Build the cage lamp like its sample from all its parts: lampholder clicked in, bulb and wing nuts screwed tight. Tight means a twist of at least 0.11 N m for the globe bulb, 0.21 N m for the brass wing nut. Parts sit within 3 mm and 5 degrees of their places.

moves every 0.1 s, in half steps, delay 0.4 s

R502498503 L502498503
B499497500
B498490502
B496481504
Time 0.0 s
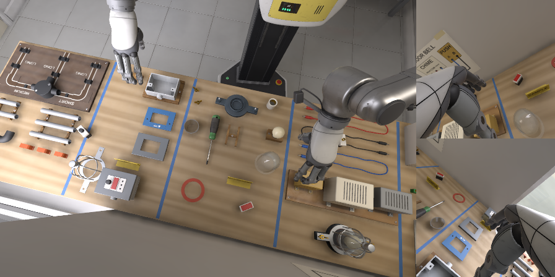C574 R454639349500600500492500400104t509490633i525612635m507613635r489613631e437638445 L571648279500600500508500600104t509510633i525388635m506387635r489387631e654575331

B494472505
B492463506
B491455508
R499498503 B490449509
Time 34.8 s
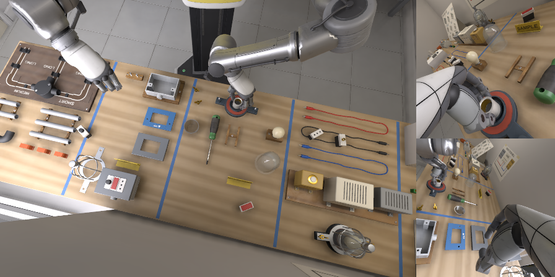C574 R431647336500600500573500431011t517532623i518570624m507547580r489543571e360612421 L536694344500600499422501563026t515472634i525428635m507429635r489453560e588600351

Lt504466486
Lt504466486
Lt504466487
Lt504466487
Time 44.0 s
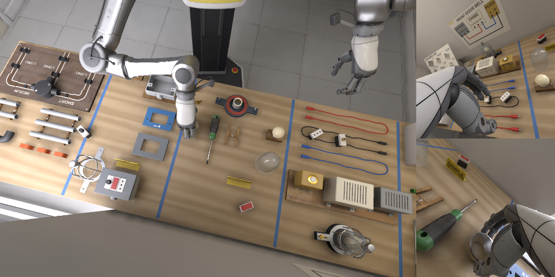C574 R490698319500600500494500400056t512512634i526585635m507584636r489543571e408665372 L609647340500600499472501596048t513482634i525417635m506417636r489457571e659583430

Rt501515498r500500497
Rt501515498r500501497
Rt501515498r500501497
R498496501t501515498r500501497
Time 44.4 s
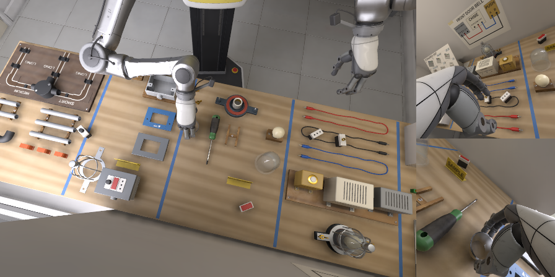C574 R490698319500600500494500400053t513515634i526585635m507584635r489544567e408665372 L609647340500600499472501596048t513482634i525417635m506417636r489457571e659583430

R499484503t501515498r500501497
R502468504500498500500t501515498
R516452510502494499500t500515498r500501498
R534438519503490501500t500515498r500501499
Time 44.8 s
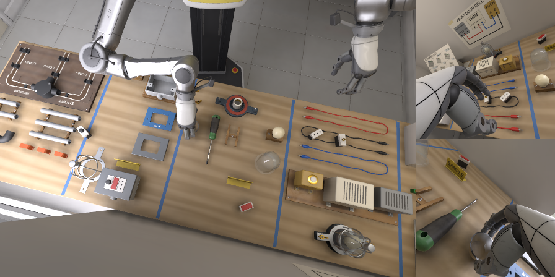C574 R490698319500600500494500400053t513515634i526584635m507584635r489544563e408665371 L609647340500600499472501596048t513482634i525417635m506417636r489457571e659583430

R549428528504486503500t500515498e537458456
R559424531506482504500t500515498r500501500e535420443
R571434537508478503500t500515498e539404442
R581448543510474502500t500515498e548408448
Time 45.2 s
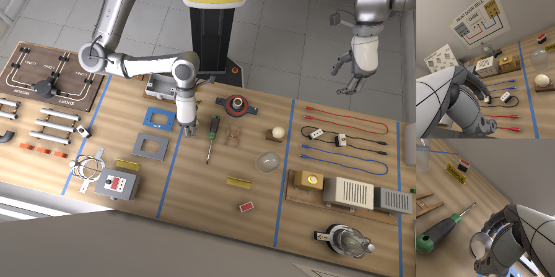C574 R492690320500600501497501400053t513515634i526584635m507584635r489546560e411662367 L609647340500600499472501596048t513482634i525417635m506417636r489457571e659583430

R587470547512472501500t500515498e560430458
R592484549512472501500t500515498e571464468
R592500549512472501500t500515498e576492477
R589512546511474499500t500515498e575504484
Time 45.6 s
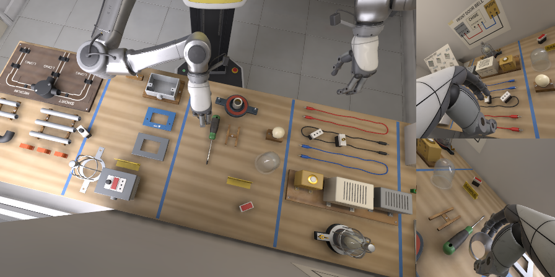C574 R507676327497600505511505401053t513515634i526584635m507584635r489547560e420644356 L609647340500600499472501596048t513482634i525417635m506417636r489457571e659583430

R574528540508478498500t500515498
R555542531506482499500t500515498
R528542517504490498500t500515498
R507534505t500515498
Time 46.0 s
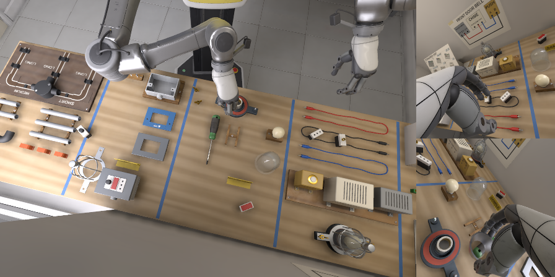C574 R527673338493599512532514406053t513515634i526584635m507584635r489547560e437639350 L609647340500600499472501596048t513482634i525417635m506417636r489457571e659583430

R496518502t500515498
R496506502t500515498
Rt500515498m500492499
Rt500515498
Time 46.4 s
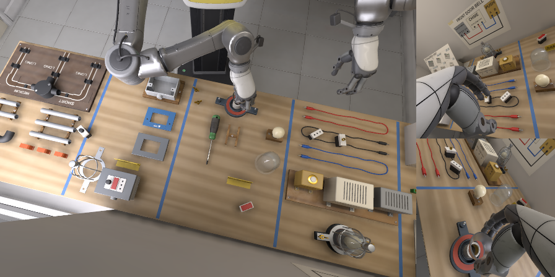C574 R537682343492598516541518411053t513515634i526584635m507584635r489547560e442644350 L609647340500600499472501596048t513482634i525417635m506417636r489457571e659583430

Rt500515498
R497500499502500499500t500515498
R496504497504500498500t500515498
R496508497504502498500t500515498
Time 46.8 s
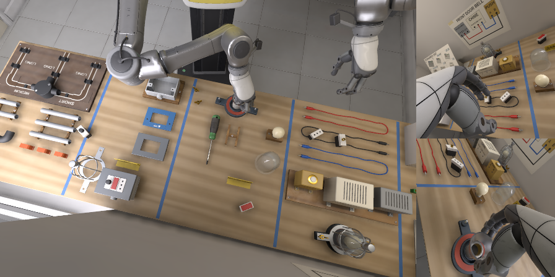C574 R537684343492599515541517411053t513515634i526584635m507584635r489547560e442645351 L609647340500600499472501596048t513482634i525417635m506417636r489457571e659583430

R497510499t500515498
R498506501t500515498
R497504504t500516498
R496502506498500496500t500516498
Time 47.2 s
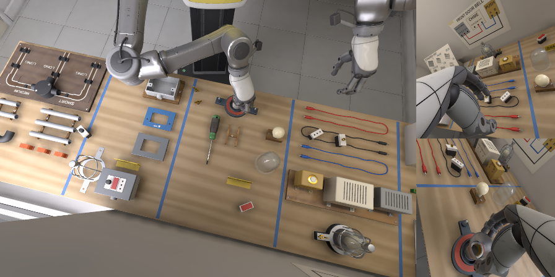C574 R537684342493598517541519411053t513515634i526584635m507584636r489547560e442646351 L609647340500600499472501596048t513482634i525417635m506417636r489457571e659583430

R496502506496500495500t500515498
R496504506491500495500t500515498
R495504509487500495500t500515498
R495502509483498493500t500515498
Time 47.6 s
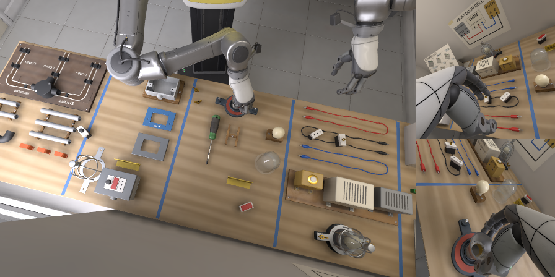C574 R537686342494598518541519411053t513515634i526584635m507584636r489547560e441647351 L609647340500600499472501596048t513482634i525417635m506417636r489457571e659583430

R495502509483498493500t500515498
R496510506488500494500t500515498
R497518504t500515498
R497522504t500515498
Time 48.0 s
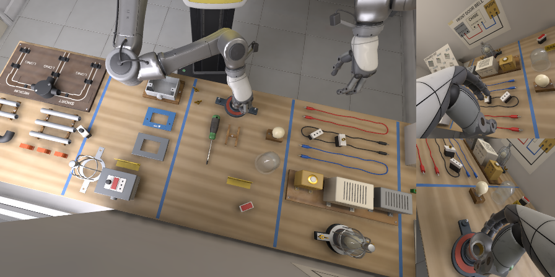C574 R537687343497600509542510410053t513515634i526584635m507584636r489547560e439650353 L609647340500600499472501596048t513482634i525417635m506417636r489457571e659583430

R499522503t500515498
R499516503t499515498
R496508502499500498500t499515498
R496502502t499515498
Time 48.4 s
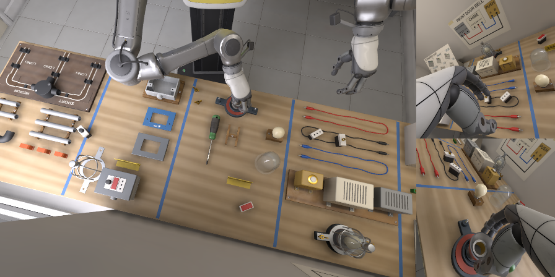C574 R536690343501600502542502409053t513515634i526584635m507584636r489547560e437653354 L609647340500600499472501596048t513482634i525417635m506417636r489457571e659583430

Rt499516498
R499500503t499516498 L498498501
Rt499516498
Rt499512499i500494500m500494499
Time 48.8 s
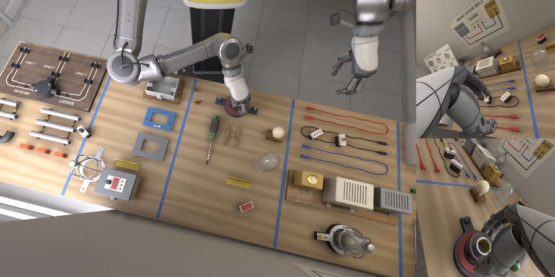C574 R536693343501600502542502409053t513515634i526584635m507584636r489547560e437655355 L609647340500600499472501596048t513482634i525417635m506417636r489457571e659583430

Rt500504500i500498500m500498500
Rt500499500i500501500m500501500
hold
Ri500501500m500501500
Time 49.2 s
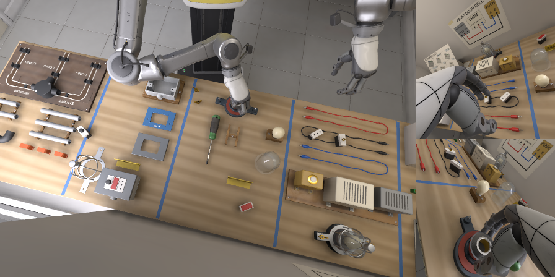C574 R536693343501600502542501409053t513514634i526584636m507584636r489547560e437655355 L609647340500600499472501596048t513482634i525417635m506417636r489457571e659583430

Rt500499500i500501500m500501500
Rt500497500i500503500m500503500
Rt499494500i500507500m500509500r500499503
Rt499495500m500507500r500499505
Rt500498500r500499506
Rt500501500r500499506
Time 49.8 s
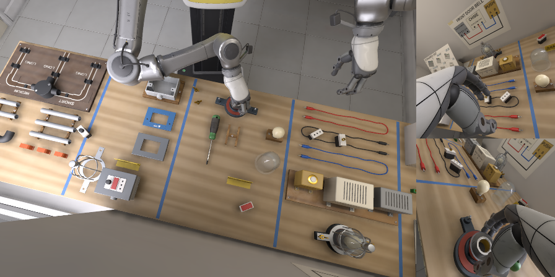C574 R537694344501600502542502409058t512512634i526586635m507586636r489547560e437655355 L609647340500600499472501596048t513482634i525417635m506417636r489457571e659583430

Rr500499505
Rr500498504
Rr500499503
hold
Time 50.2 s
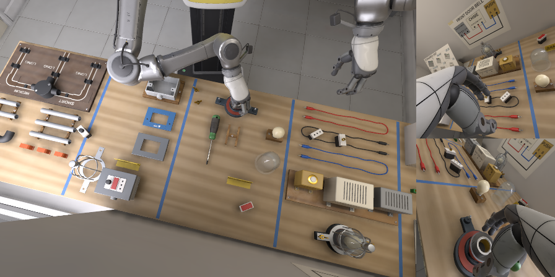C574 R537694344501600502542502409069t512508634i526592635m507593636r489545567e437655355 L609647340500600499472501596048t513482634i525417635m506417636r489457571e659583430

R498496501r500500501
R498482501e501482493
R494466501
R478448491500498500500
R458438478500496500500
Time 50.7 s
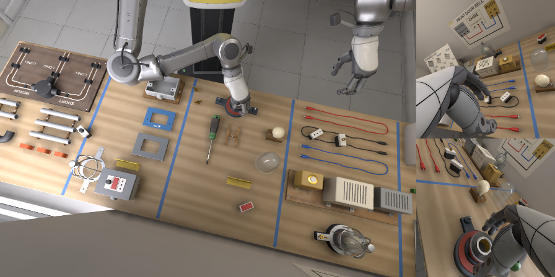C574 R537693344501600502542502409068t512509634i526592635m507593636r489544571e437655355 L609647340500600499472501596048t513482634i525417635m506417636r489457571e659583430

R433434466500492500500
R413440457500490500500
R402446454500488500500
R397454456498488501500e392446534
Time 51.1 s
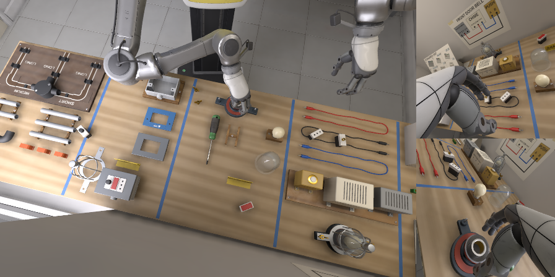C574 R534685342501600502543502410068t512509634i526592635m507593636r489544571e432648353 L609647340500600499472501596048t513482634i525417635m506417636r489457571e659583430

R393460462498490501500e396450543
R392460470500490500500e399458553
R389462478500488500500e401458563
R386462484498488501500e405452570
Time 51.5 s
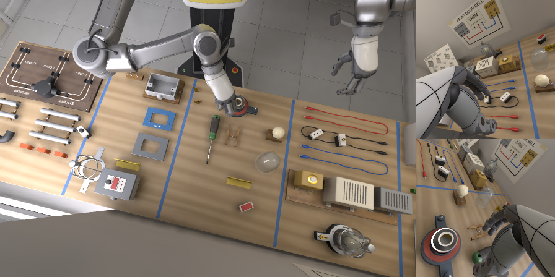C574 R515673332501600502550501413068t512509634i526592635m507593636r489544571e410637358 L609647340500600499472501596048t513482634i525417635m506417636r489457571e659583430

R382462494500488500500e409444579
R380462504500490500500 Le497496495
R379460511500490500500
R376462519500488500500
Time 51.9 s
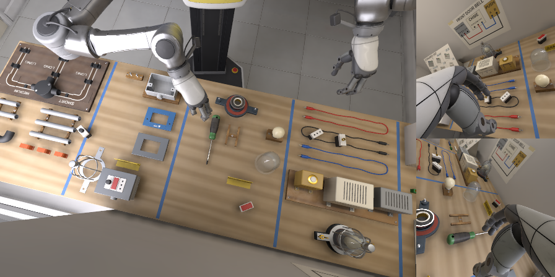C574 R491665326500600501558501418068t512509634i526592635m507593636r489544571e388627372 L609647340500600499472501596048t513482634i525417635m506417636r489457571e659583430

R375462526500488500500
R377462530501490502500
R389466531501490502500
R406472530500492500500
